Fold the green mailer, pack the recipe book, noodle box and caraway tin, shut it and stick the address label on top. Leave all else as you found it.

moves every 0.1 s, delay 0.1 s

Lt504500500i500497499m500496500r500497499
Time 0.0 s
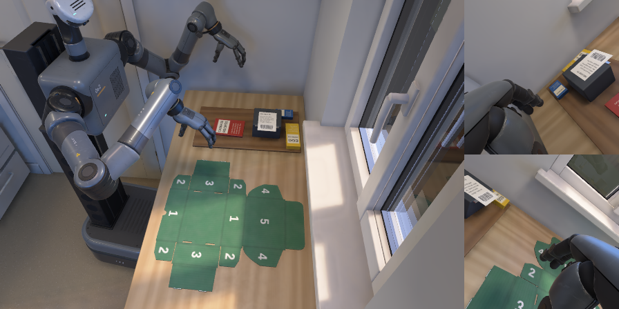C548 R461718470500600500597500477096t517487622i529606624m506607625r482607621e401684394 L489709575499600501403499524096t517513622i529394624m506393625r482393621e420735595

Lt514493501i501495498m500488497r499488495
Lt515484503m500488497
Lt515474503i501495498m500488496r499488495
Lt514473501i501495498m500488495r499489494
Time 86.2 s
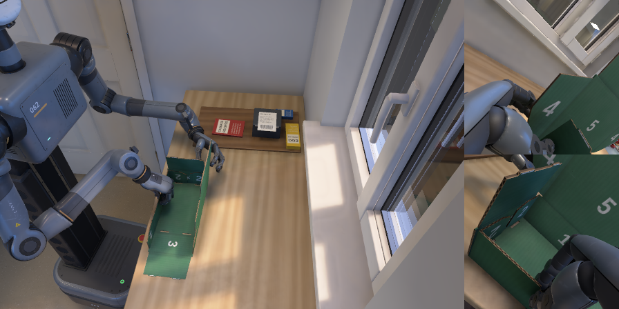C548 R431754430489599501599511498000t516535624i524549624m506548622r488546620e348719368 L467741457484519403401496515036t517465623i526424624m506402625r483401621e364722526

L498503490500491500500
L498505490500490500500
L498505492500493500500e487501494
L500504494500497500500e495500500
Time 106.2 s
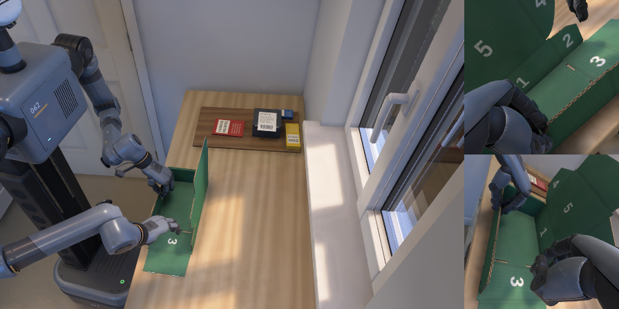C548 R436740379502600503561497579015t540572598i529603623m506604627r482603621e338683330 L429754436491600502404491525000t517461622i524446625m506447623r487450621e369724518

R517509481t501505496i501506498m500506499r499506498 L515500519500499500500e503497511
R521510484499499501500t500505495i501505498m500506499r499506498 L515500519e502497511
R527511486t500505495i501505498m500506499r499506498 L516500520500499500500
R535512493499499501500t501504496i500504498m500506498r499505498 L516500520
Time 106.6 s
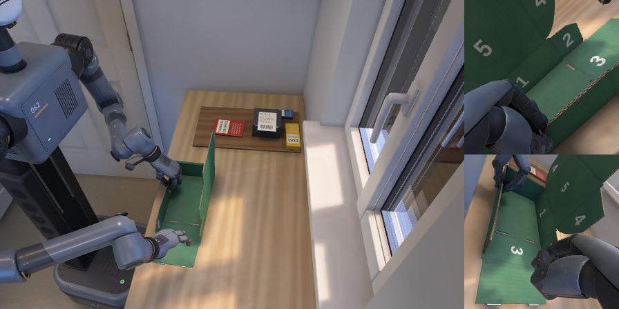C548 R444744370500600501560499580016t542578593i530611621m506611626r482611619e345685332 L436754443490600502403490524000t517461623i524446625m506447623r487450621e371723523

R543513501t501502498i500504498m500506498r499505498 L516500520t504476489r500506497
R548513507t502501500i500504498m500506498r499505498 L515500519
R548514510t502500500i500504498m500506498r499505497 L514500517500499500500
R546515514499500499500i500504498m500506498r499505497 L511500514
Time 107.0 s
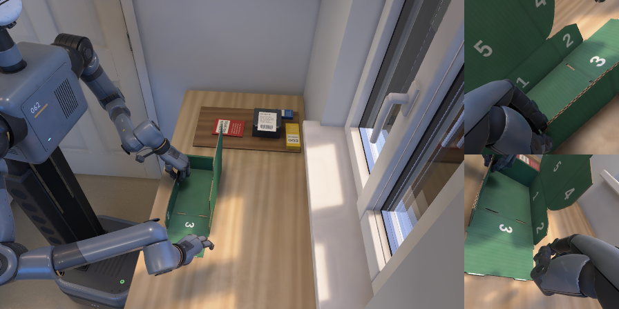C548 R462749369499600501559500581019t543581590i530616619m506619624r481618616e363690339 L443754452491600502403490524000t517461623i524446625m506447623r487450621e371721528

R542516519t502500500i500504498m500506498r499505497 L509500512
R533515520t502500500i500503498m500506497r499505497 L507500509
R522511516m500506497r499505497 L505500506
R512506510t502500499i500502498m500506497r499505497 L502502503501499500500
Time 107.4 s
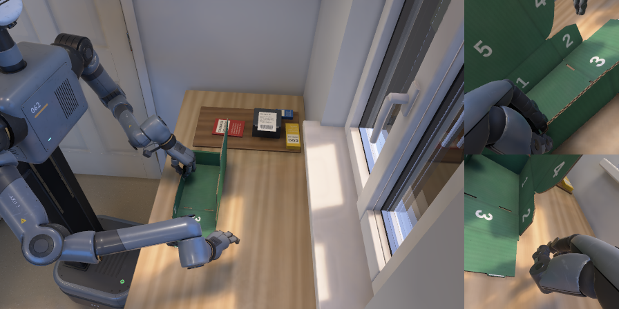C548 R480756377499600500559500581025t545581590i531621616m506626621r480624613e381691352 L447754457491600502403491523000t517461623i524446625m506447623r487450621e372720531

R504502504i500504498m500505497r499505497 L500505501
Rt501501498i501505497m500505497r499505497 L499505500
Rt500500497m500505497r499505496 L499505500500500501500
Rt501500498i500502498m500505496r499505496
